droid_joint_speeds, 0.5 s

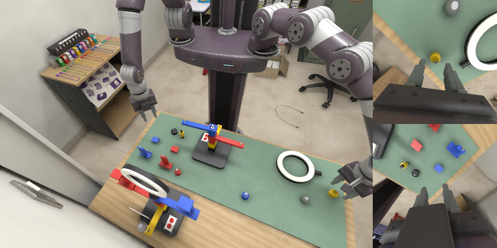R joints 0 25 38 91 0 27 -49, 437 -189 197, 0 0 -100, 76 -65 0, 36. L joints 48 77 13 45 0 44 83, 415 585 68, 0 1 -100, -75 -66 -1, 44. Torso joints 838. Base. Camera 809 227 765, -53 -33 -78, -41 90 -11

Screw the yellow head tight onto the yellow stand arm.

[0.00, 0.00, 0.00, 0.00, 0.00, 0.00, 0.00, 0.62, -0.02, 0.13, -0.03, -0.09, 0.00, 0.00, 0.04, 0.53, 0.000, 0.000, 0.000, 0.000]
